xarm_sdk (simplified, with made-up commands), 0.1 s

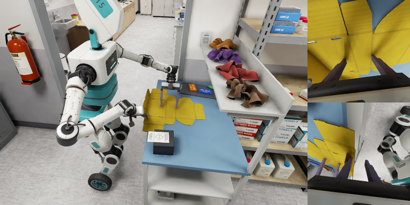R 334 -128 858, 15 65 -75, -98 -1 -20, 48. L 517 37 839, 1 -50 -86, 100 1 0, 99. Base. Camera 521 -1021 1621, -9 81 -58, 99 12 2
right.set_servo_cartesian([334.2, -128.2, 858.2, -164.7, 39.1, -79.6])
right.set_gripper_position(321)
left.set_servo_cartesian([517.0, 37.3, 839.0, 180.0, 30.2, 90.5])
left.set_gripper_position(660)
base.move(0.0, 0.0, 0.0)

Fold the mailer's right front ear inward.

right.set_servo_cartesian([356.8, -102.8, 861.6, -164.6, 39.1, -79.6])
right.set_gripper_position(322)
left.set_servo_cartesian([516.9, 36.3, 826.0, 180.0, 29.8, 90.6])
left.set_gripper_position(661)
base.move(0.1, 0.0, 0.0)
